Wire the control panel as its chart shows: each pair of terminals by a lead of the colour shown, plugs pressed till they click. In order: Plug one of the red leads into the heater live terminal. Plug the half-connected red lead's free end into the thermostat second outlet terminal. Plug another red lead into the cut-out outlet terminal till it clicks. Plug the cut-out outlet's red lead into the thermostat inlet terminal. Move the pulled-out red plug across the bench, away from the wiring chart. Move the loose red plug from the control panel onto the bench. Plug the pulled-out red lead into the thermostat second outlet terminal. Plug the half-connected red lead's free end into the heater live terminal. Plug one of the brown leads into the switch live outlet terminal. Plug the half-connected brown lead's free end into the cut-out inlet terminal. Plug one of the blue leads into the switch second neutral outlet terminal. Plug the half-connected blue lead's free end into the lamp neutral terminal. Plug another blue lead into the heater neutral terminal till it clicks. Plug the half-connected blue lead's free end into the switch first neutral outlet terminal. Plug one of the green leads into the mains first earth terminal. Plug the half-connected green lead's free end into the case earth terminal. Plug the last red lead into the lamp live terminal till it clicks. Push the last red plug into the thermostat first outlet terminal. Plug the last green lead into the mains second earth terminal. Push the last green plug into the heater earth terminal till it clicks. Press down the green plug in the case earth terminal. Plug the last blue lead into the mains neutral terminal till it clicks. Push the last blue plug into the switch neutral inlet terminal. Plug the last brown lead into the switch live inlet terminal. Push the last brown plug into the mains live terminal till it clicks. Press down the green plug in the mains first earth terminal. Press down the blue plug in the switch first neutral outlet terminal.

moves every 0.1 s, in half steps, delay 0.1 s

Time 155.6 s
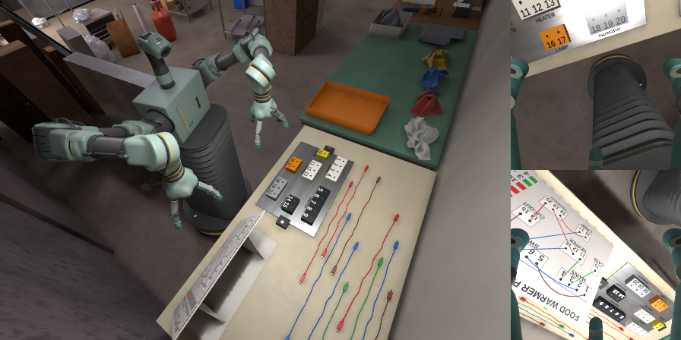C553 R438652337500600500536500593142t500418647i571541647m429541647e369593352 L495659416500600500463500407142t500582647i571459647m429459647e489610486

hold
hold
hold
hold
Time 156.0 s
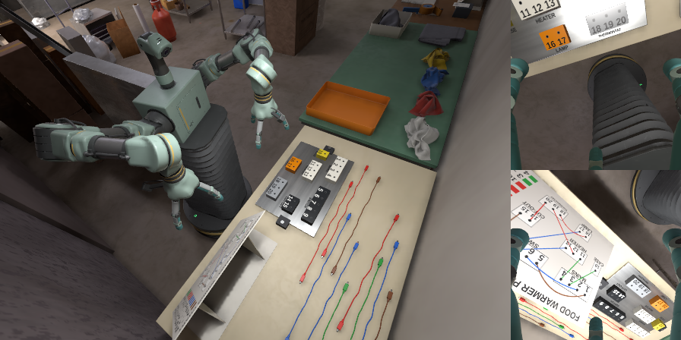C553 R439653336500600500536500593142t500418647i571541647m429541647e369593352 L496659416500600500464500407142t500582647i571459647m429459647e489610486

hold
L498498504
R496498501
R491498497500498497500
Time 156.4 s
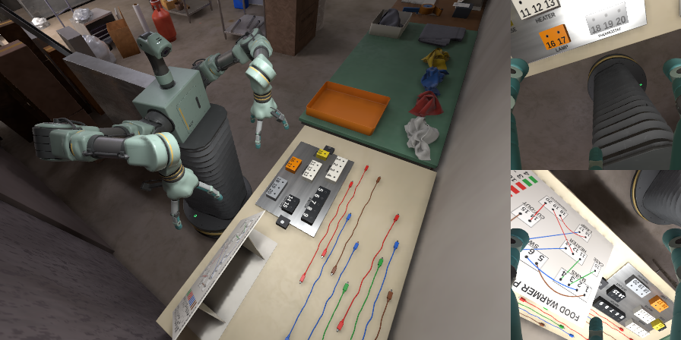C553 R438653336500600500536500593142t500418647i571541647m429541647e369593352 L495659416500600500464500407142t500582647i571459647m429459647e489610486

R484500494501496494500
R480500492504494492500
R473500489505494489500
R469504487505492489500
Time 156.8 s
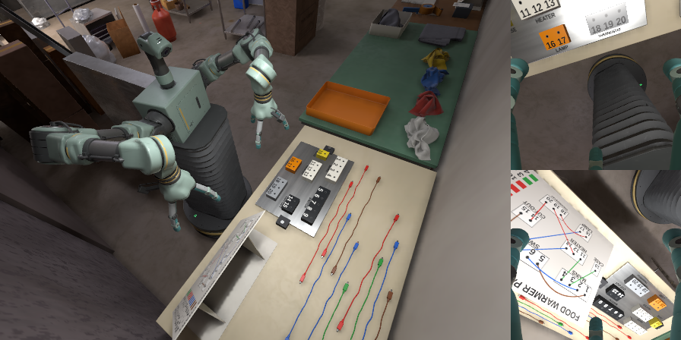C553 R436653335503600502534497594142t500418647i571541647m429541647e365596350 L495659416500600500464500407142t500582647i571459647m429459647e489610486

R466506487505490487500
R466510487506488484500e450536484
R465514488506486481500
R466520490508482480500
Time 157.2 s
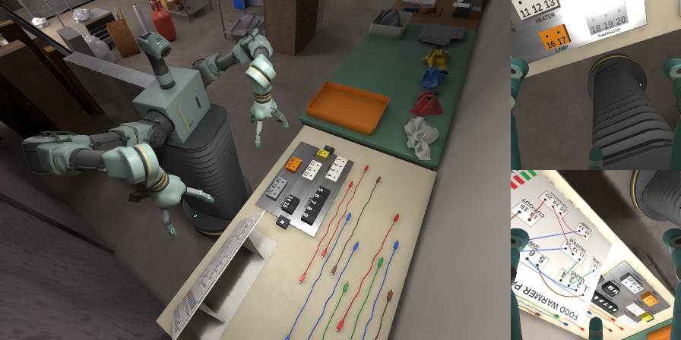C553 R431655332512599506528491596142t500418647i571541647m429541647e356602347 L495659416500600500464500407142t500582647i571459647m429459647e489610486

R468526493507478478500
R474530498507474475500
R482534503506472474500
R491536509508468473500
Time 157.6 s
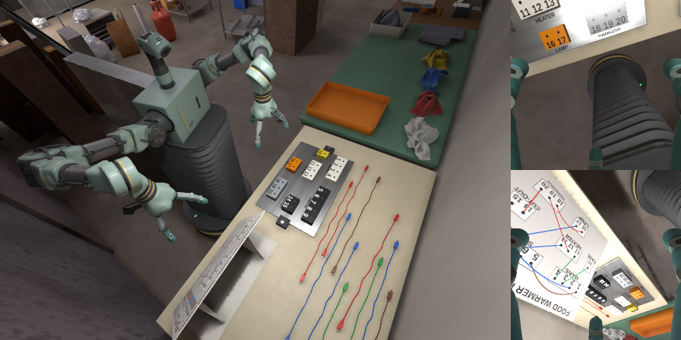C553 R427659331522597511516485598142t500418647i571541647m429541647e348610345 L495659416500600500464500407142t500582647i571459647m429459647e489610486

R501540516507464471500
R513540525506460467500
R525540536505454465500e489610466
R539536546503450462500e505612465
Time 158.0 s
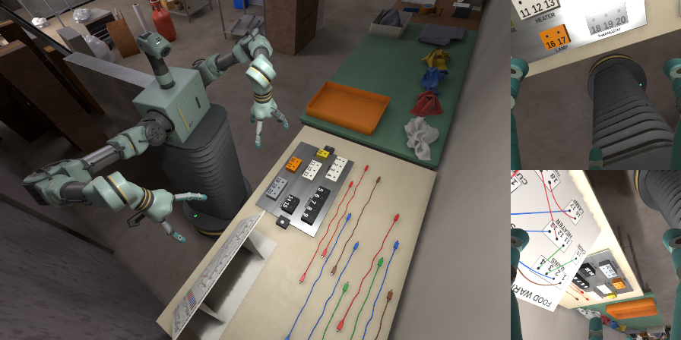C553 R428665333534592520494481598142t500418647i571541647m429541647e342624340 L495659416500600500464500407142t500582647i571459647m429459647e489610486

R552532557500446461500e525612463
R565524565496442459500e543608463
R574514578492438457500e558606464
R581502588488436455500e574602466
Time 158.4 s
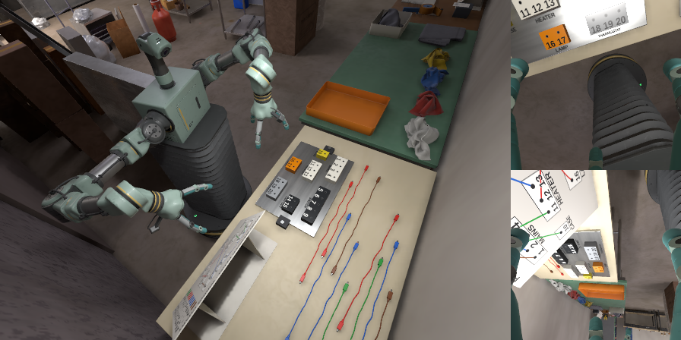C553 R438670343546582534458487590142t500418647i571541647m429541647e345645333 L495659416500600500464500407142t500582647i571459647m429459647e489610486

R583492598485432454500e586588469 Le499500496
R582482604481432455500e597572471
R576476606475430457500e603548477
R566474602468428461500e611530481
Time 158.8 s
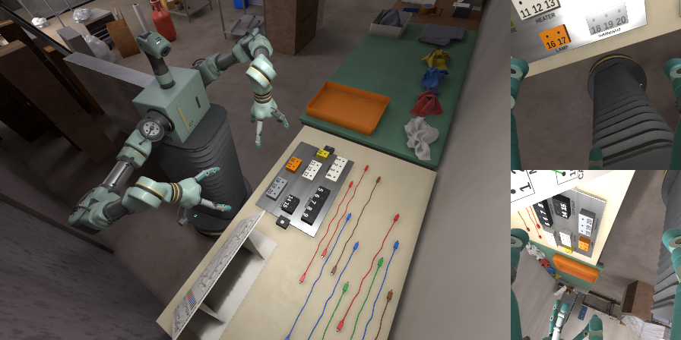C553 R450670356551574543431505572142t500418647i571541647m429541647e355655330 L495659416500600500464500407142t500582647i571459647m429459647e489610486

R552478585464432469500e600508486
R534484566460436477500e586488491
R518490543455442485500e571476494
R505496521454448493500e557466497 Le499502496
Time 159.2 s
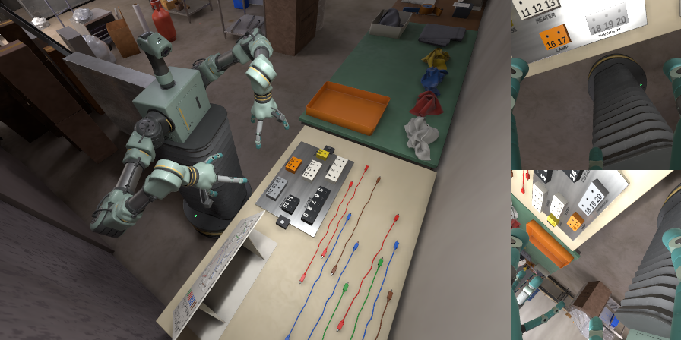C553 R458667369546575547413529539142t500418647i571541647m429541647e371658327 L495659416500600500464500407142t500582647i571459647m429459647e489610486

R492500503453452499500e543458499 Le497502495
R484502487453456506500e533452502
R477500477455458509500e527450503
R473496472458462513500e519450503
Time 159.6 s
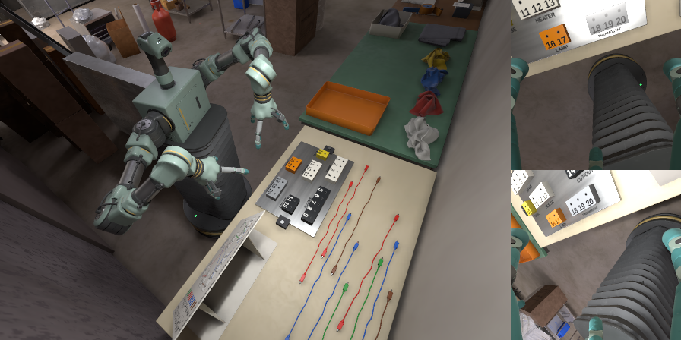C553 R457668369534587535406535502142t500418647i571541647m429541647e379650327 L495659416500600500464500407142t500582647i571459647m429459647e488609486

R471492469460464513500e513448505
R469488470463468514500e512448506
R467486470466470514500e507450507
R468482471470472516500e507454507
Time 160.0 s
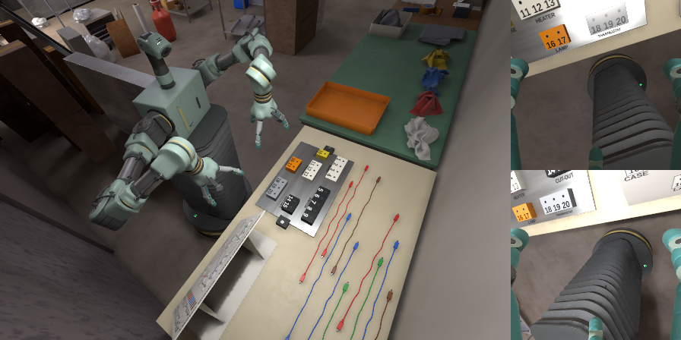C553 R452667363522595522406526478142t500418647i571541647m429541647e380642328 L495659416500600500464500407142t500582647i571459647m429459647e488609486

R466480472473476517500e503454508
R467478474477478516500
R468478476479480515500
R469478480482482513500
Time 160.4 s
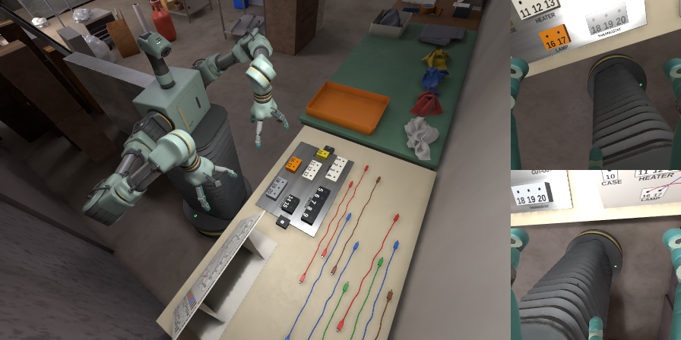C553 R447665358512598512408516465142t500418647i571541647m429541647e380637329 L495659416500600500464500407142t500582647i571459647m429459647e488609486

R471478483485486513500
R473480485486488512500e494466509
R476480487490490510500
R478482489491492509500
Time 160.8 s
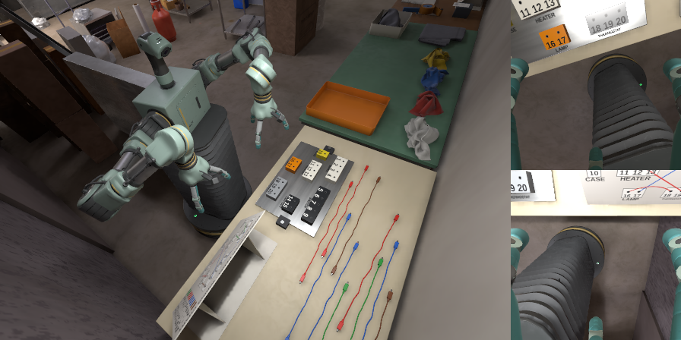C553 R442662355505600505410506456142t500418647i571541647m429541647e380632330 L495659416500600500464500407142t500582647i571459647m429459647e488609486

R482484491493494507500
R484488494495494506500
R489490498496496505500
R493492500
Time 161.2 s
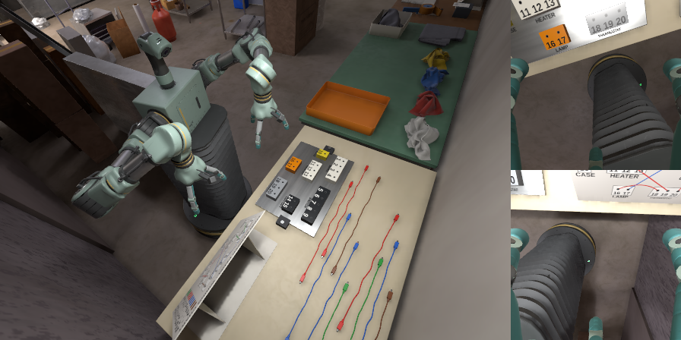C553 R440660353501600501412501453142t500418647i571541647m429541647e378629331 L495659416500600500464500407142t500582647i571459647m429459647e488609486

hold
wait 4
R498496504
R496494505
hold
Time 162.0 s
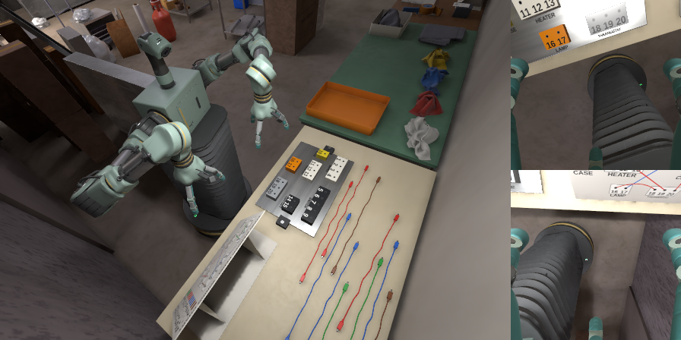C553 R439659353500600500412500452142t500418647i571541647m429541647e378628331 L495659416500600500464500407142t500582647i571459647m429459647e488609486

hold
hold
hold
Rt500507500i494497500m506497500 Lt500493500i494503500m506503500
Rt500512500i490494500m510494500 Lt500488500i489506500m511506500
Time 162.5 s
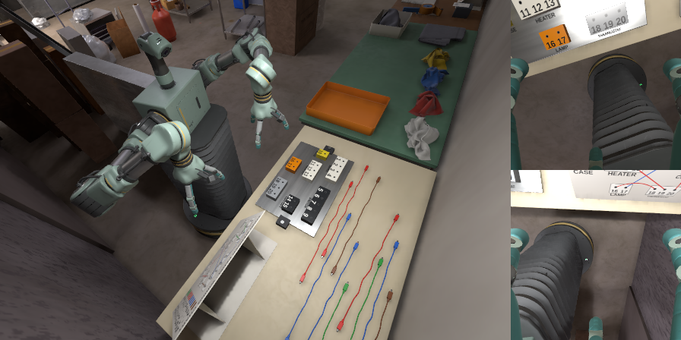C553 R439659353500600500412500452142t500418647i571541647m429541647e378628331 L495659416500600500464500407142t500582647i571459647m429459647e488609486

Rt500511500i490494500m510494500 Lt500489500i490506500m510506500
Rt500509499i491495499m509495499 Lt500491500i491506500m509506500
Rt500506500i491495500m509495500 Lt500494500i490506500m509506500
Rt500505500i490494500m510495500 Lt500495500i490506500m510506500
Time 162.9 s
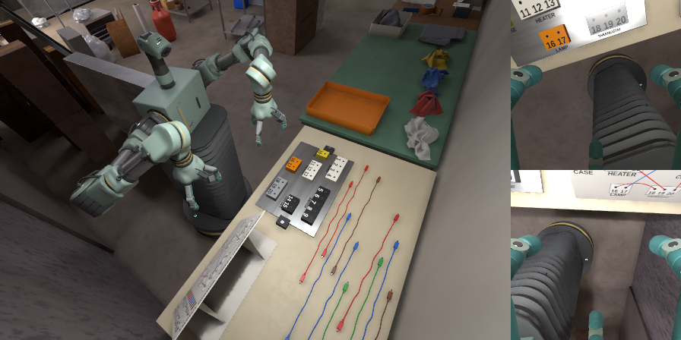C553 R439659353500600500412500452115t500433647i556533647m444533647e378628331 L495659416500600500464500407115t500567647i556468647m443468647e488609486

Rt500505500i490494500m510494500 Lt500495500i490505500m510505500
Rt500507500i490494500m510494500 Lt500493500i490505500m510505500
Rt500508500i490494500m510494500 Lt500492500i490506500m510505500
Rt500508500i490494500m510494500 Lt500492500i490506500m510506500
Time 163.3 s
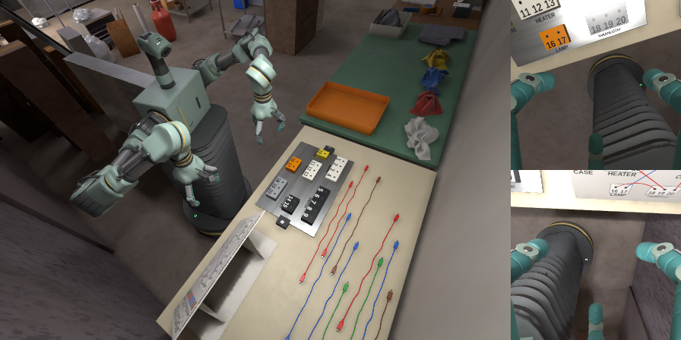C553 R439659353500600501412500452092t500441647i544526647m456526647e378628331 L495659416500600500464500407092t500559647i544474647m455474647e488609486

Rt500508500i490494500m510494500 Lt500492500i490506500m510506500
Rt500509500i490494500m510494500 Lt500491500i490506500m510506500
Rt500509500i489494500m510494500 Lt500491500i489506500m511506500
Rt500511500i489494500m511494500 Lt500489500i489506500m511506500
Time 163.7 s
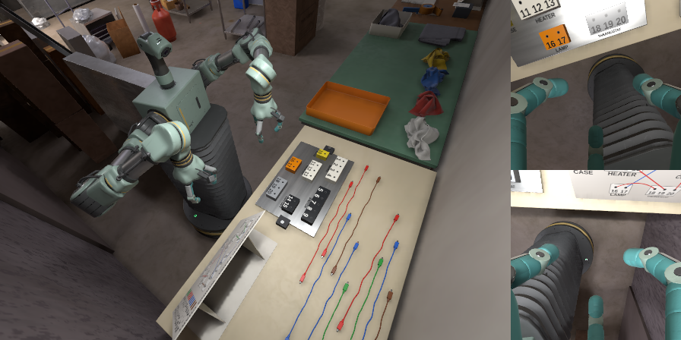C553 R439659353500600500412500452070t500450647i534520647m466520647e378628331 L495659416500600500464500407070t500550647i534480647m466480647e488609486

Rt500512500i489494500m511494500 Lt500488500i489506500m511507500
Rt500512500i489494500m511494500 Lt500488500i489507500m511507500
Rt500512500i493496500m510494500 Lt500487500i495503500m507504500
Rt500513500i495497500m505497500 Lt500487499i495503499m506503499
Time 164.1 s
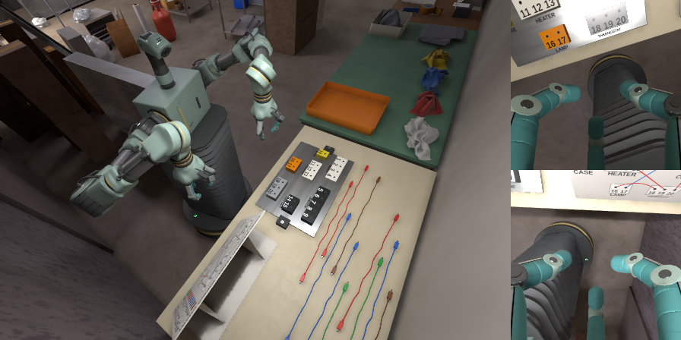C553 R439659353500600501412500452041t500465647i522513647m478513647e378628331 L495659416500600500464500407041t500535647i521488647m478488647e488609486

Rt500513500i496498500m503498500 Lt500487499i496502499
Rt500502499i495497498m504497498 Lt500495498i491505497m508505497
Rt500509496i486492493m514492493 Lt500499500i499501500m501501500
Rt500502499i498499499m502499499 Lt500498500i497502499m503502499
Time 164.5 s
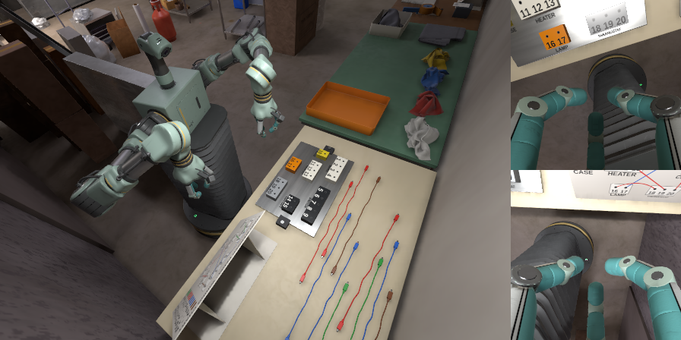C553 R439659353500600501412500452021t500477646i514508645m486508645e378628331 L495659416500600500464500407022t500523646i515491645m485492645e488609486

Rt500510497i492495496m508495496 Lt500487496i487507493m513507493
Rt500514495i487492492m513493492 Lt500496501i501499501m498499501
Rt500515493i484491489m516491489 Lt500495498i494503497m506503497
Rt500494504i510506505m490506505 Lt500504502i508495504m492495504
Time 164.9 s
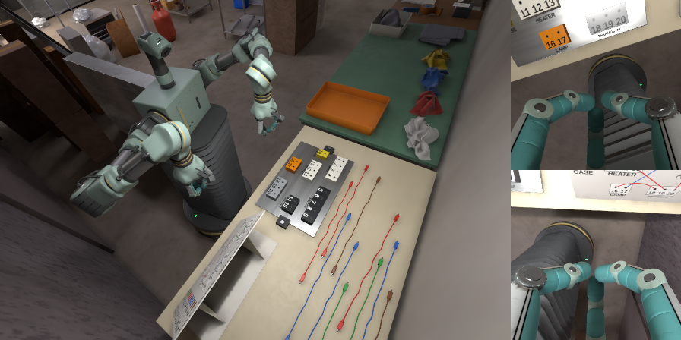C553 R439659353500600500412500452000t500489642i506502641m494502641e378628331 L495659416500600500464500407011t500516645i510494644m489494644e488609486

Lt500503501
hold
hold
hold
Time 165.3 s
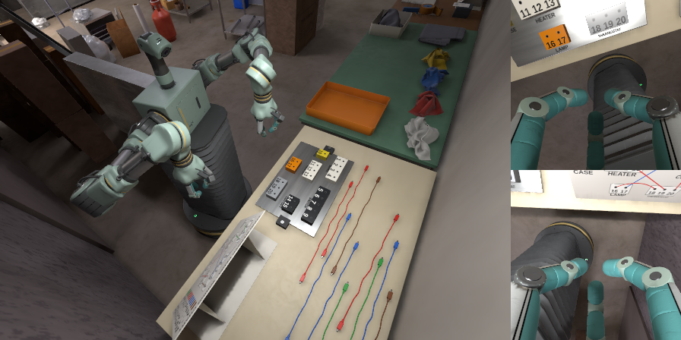C553 R439659353500600500412500452021t500481647i516509646m484509646e378628331 L495659416500600500464500407022t500519646i516490646m484490646e488609486

Li501500500
L497496507
hold
hold
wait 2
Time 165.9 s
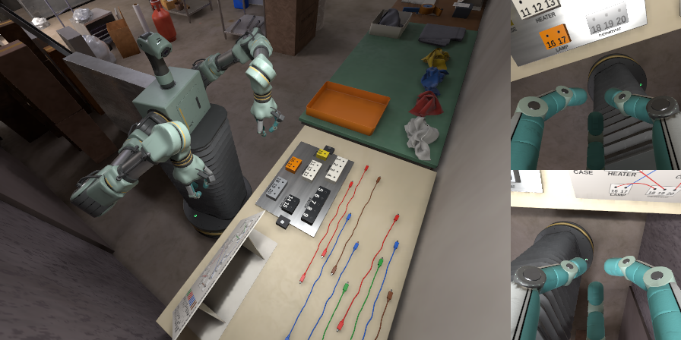C553 R439659353500600500412500452022t500480647i517509646m483509646e378628331 L495659416500600500464500407023t500519646i517490646m484490646e488609486

B501500499
B505501492
B513503479
B523505464
B532507451
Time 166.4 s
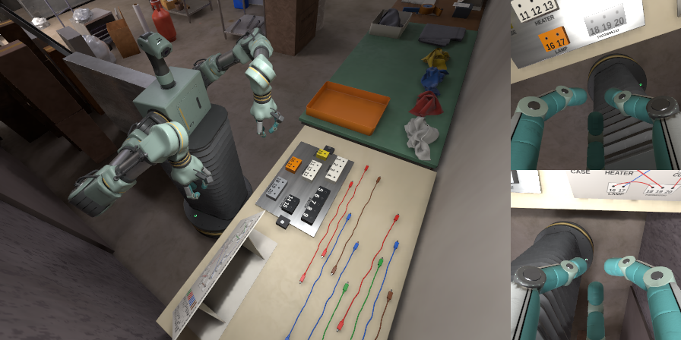C553 R437659351500600500410500456022t500480647i517509646m483509646e376628331 L495659412500600500460500408023t500519646i517490646m484490646e494609480

B539508440
B544508431
L497496503 B548508424
B550509421
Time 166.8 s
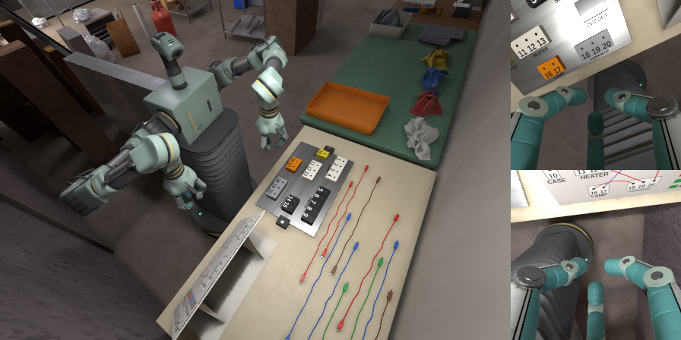C553 R433659342500600500405500469022t500480647i517509646m483509646e369628332 L500659393500600500447500415023t500519646i517490646m484490646e506610463

B550509421
B548508425
B544507431
B538507440
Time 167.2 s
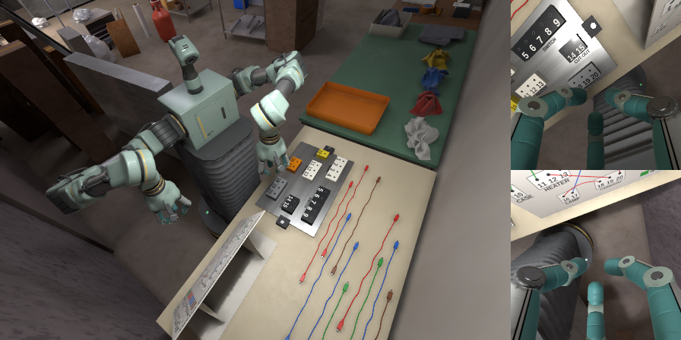C553 R421659329500600501400500494023t500480647i517509646m483509646e356628336 L499659362500600500428500431023t500519646i517490646m484490646e523609425

B531506451
B523505464
B513503478
hold
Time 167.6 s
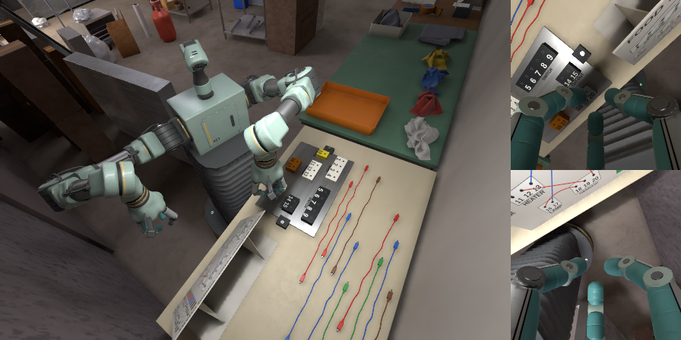C553 R415659323500600501400500506023t500480647i517509646m483509646e351628338 L496659347500600501420500440023t500519646i517490646m484490646e527609411

hold
R500496506
hold
hold
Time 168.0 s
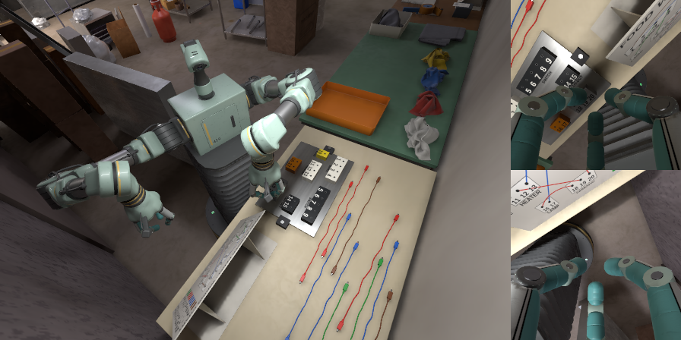C553 R413659324500600500400500507023t500480647i517509646m483509646e351628338 L495658347500600500419500441023t500519646i517490646m484490646e527609409

hold
hold
hold
hold
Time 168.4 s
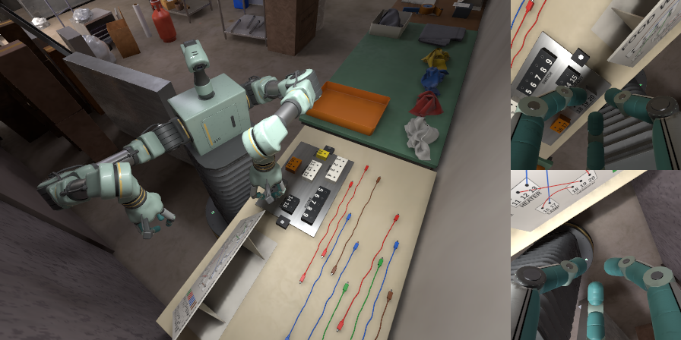C553 R414659323500600501400500507023t500480647i517509646m483509646e351628338 L495659346500600500419500441023t500519646i517490646m484490646e527609409

hold
hold
hold
L514506512499492502500t500499500i499501500m501501500
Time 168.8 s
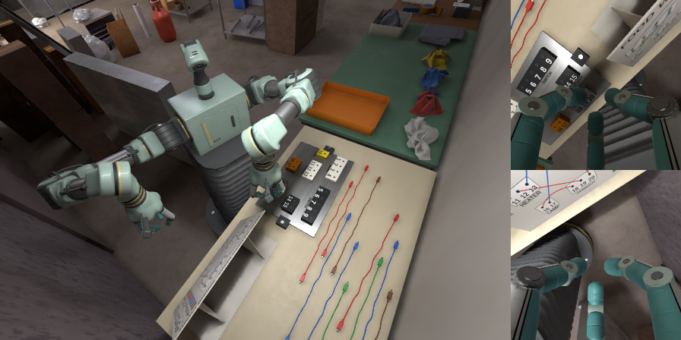C553 R414659323500600500400500507023t500480647i517509646m483509646e351628338 L495659346500600500419500441023t500519646i517490646m484490646e527609409

L528512520496482505500t500494498i493504497m507505497
L543520531492468508500t500498500i497502499m503502499
L553524535490458509500t500493497i491505495m509505495
L556526536489454511500t500502502i503498502m497498502
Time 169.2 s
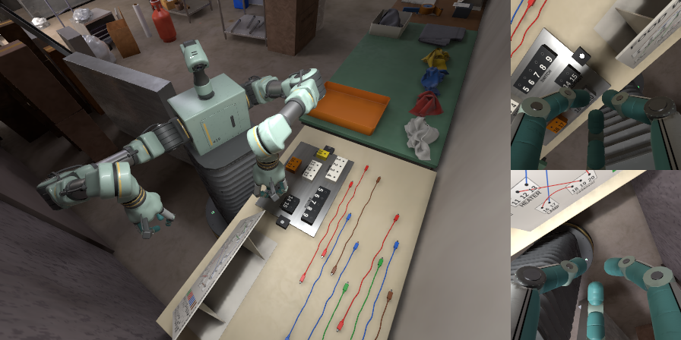C553 R413659323500600501400500507023t500480647i517509646m483509646e351628338 L499661349498600498426497433014t500516645i513493645m488493645e536612413

L556528536489452511500t500503501
L554526537490452509500t500504502i505497503
L554528537488450508500
L554526537486450507500
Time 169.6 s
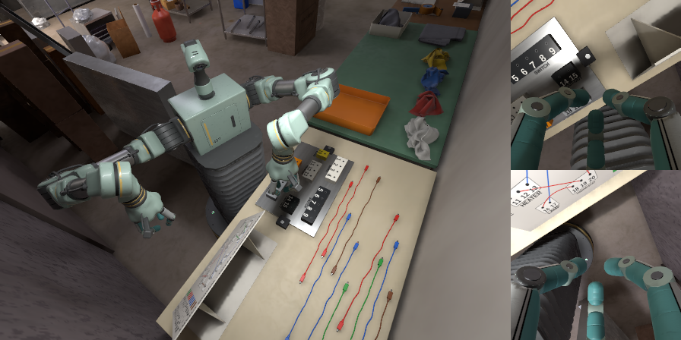C553 R414659323500600500400500507023t500480647i517509646m483509646e351628338 L507665353494599492443490419018t500518646i515491646m485492646e545616419

L556528538486450507500
L556526538487450505500
L554528537487450505500
L554526537486450503500
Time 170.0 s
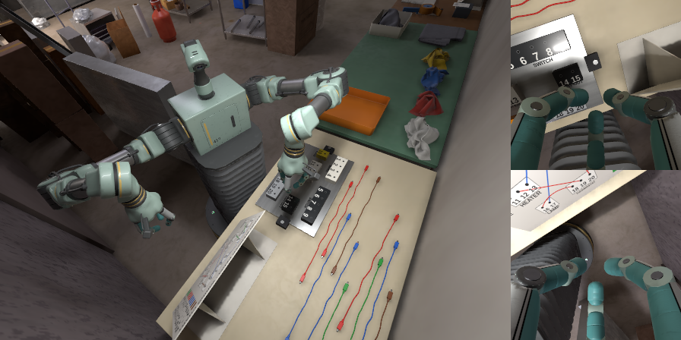C553 R414659323500600500400500507023t500480647i517509646m483509646e351628338 L516670358494598483467482407019t500518647i515491646m485491647e556621428

L555528536486450503500
L555528536485452500500
L554528537485452500500
L554528537485452500500
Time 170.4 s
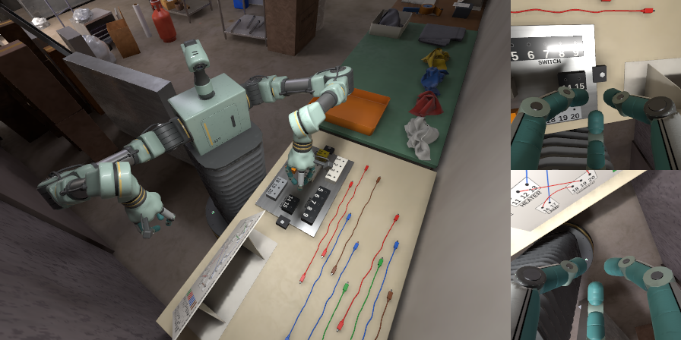C553 R414659323500600500400500507023t500480647i517509646m483509646e351628338 L525675364499596473497473404019t500518647i515491646m485491647e564627439

L554528537486450498500
L554528537486450498500
L553528535486450497500
L553528535486450497500
